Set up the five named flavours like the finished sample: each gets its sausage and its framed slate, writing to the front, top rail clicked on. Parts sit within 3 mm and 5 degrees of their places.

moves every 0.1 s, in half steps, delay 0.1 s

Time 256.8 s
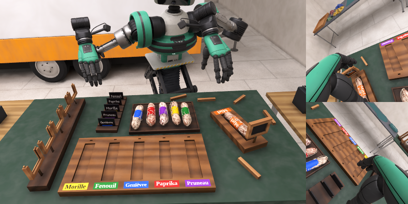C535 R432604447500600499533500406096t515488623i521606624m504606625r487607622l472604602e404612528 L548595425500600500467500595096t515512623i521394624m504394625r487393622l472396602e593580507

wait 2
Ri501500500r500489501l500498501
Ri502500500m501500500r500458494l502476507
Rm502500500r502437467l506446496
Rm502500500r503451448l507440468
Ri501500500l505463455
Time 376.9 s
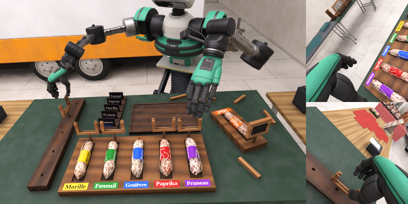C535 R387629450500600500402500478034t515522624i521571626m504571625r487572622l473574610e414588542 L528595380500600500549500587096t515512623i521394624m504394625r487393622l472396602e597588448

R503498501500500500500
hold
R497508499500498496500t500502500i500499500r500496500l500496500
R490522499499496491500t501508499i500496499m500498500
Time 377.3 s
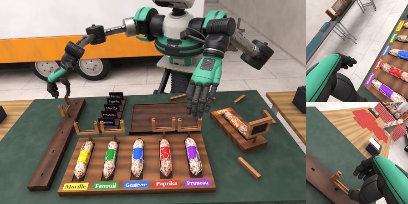C535 R388629450501600500402501478034t515523624i521571626m504571625r487571622l473573610e414588542 L528595380500600500549500587096t515512623i521394624m504394625r487393622l472396602e597588448

R490542499501496490500t500503500i500497500l500499500
R496562500500496493500t500505499i500497499l500499500
R500570500t501513497i500493499m500496499
R503562501t500501500i500499500m500499500
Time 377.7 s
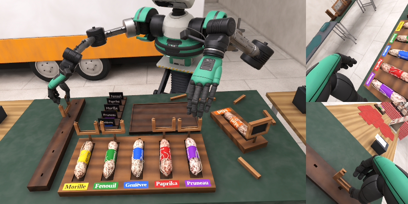C535 R387641450506600500403506476021t515531623i521566625m504568625r487568622l473570610e414593542 L528595380500600500549500587096t515512623i521394624m504394625r487393622l472396602e597588448

R503548501t500506498i500496499m500497499
R503538501t499492502i500503501m500500501
R503526501
R502512499t500493502
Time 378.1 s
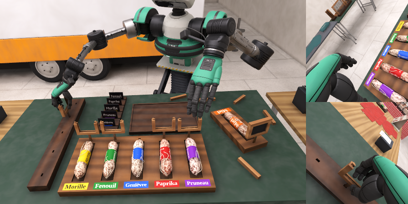C535 R387649450506600500403506476023t515529624i521566625m504567625r487568622l473570610e414596542 L528595380500600500549500587096t515512623i521394624m504394625r487393622l472396602e597588448

hold
Rt500499500
Rt500506500i500495500m500494500r500494500l500495500
hold
R500500500i500494500m500494500r500494500l500494500
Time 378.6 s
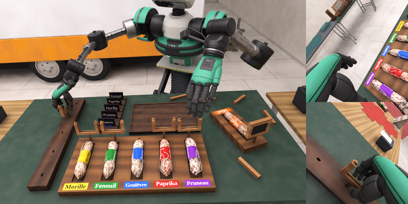C535 R387649450506600500403506476020t515529625i521565626m504564626r487565622l472567610e414596542 L528595380500600500549500587096t515512623i521394624m504394625r487393622l472396602e597588448

Rt500505500i500494500m500494500r500494500l500494500
Rt500505500i500494500m500494500r500494500l500494500
Rt500500499i500499500m500494500r500494499l500494500
Rt500506498i500496499m500498499r500494499l500493500
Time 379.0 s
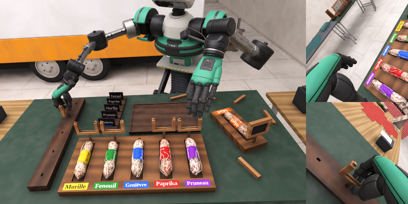C535 R387649450506600500403506476011t515533625i521560626m504558626r487557622l472560610e414596542 L528595380500600500549500587096t515512623i521394624m504394625r487393622l472396602e597588448

Rt501516495i499491497m501497498
Rt502526491i499487495m501495497
Rt503528489i499485494m501494496r501497499
Rt502527489m500493496r501496498
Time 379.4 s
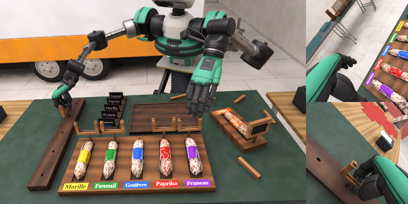C535 R387649450506600500403506476009t516534625i521559626m504557626r487554622l472554610e414596542 L528595380500600500549500587096t515512623i521394624m504394625r487393622l472396602e597588448

Ri499484494
hold
hold
R499478503
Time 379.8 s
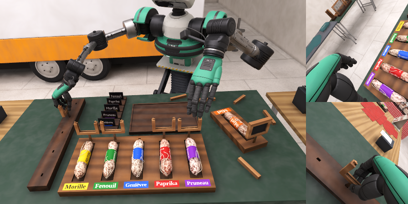C535 R387649450506600500403506476008t516535624i520559626m504557625r487553621l472554610e414596542 L528595380500600500549500587096t515512623i521394624m504394625r487393622l472396602e597588448

R501456502e497478502
R513438494500494500500
R533438484500488500500
R564448470501476502500
